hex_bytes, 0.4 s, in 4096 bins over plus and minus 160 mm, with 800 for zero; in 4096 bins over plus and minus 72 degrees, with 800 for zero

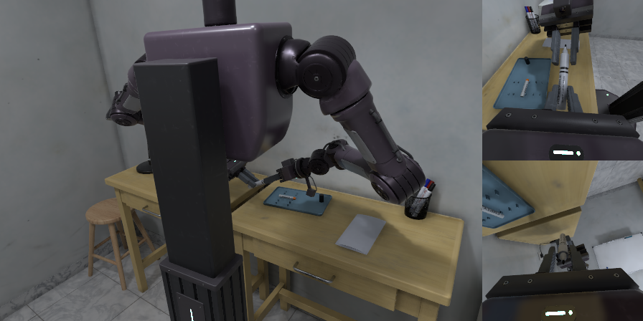R 70 508 1076, -75 47 47, -61 -21 -77, 28. L 12 533 1110, 74 53 -41, -51 6 -86, 17. Base. Camera 656, -3 37 93, 100 7 0

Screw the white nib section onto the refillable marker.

7F98088027FE8062CBBF4800800800800800800FFF800800800
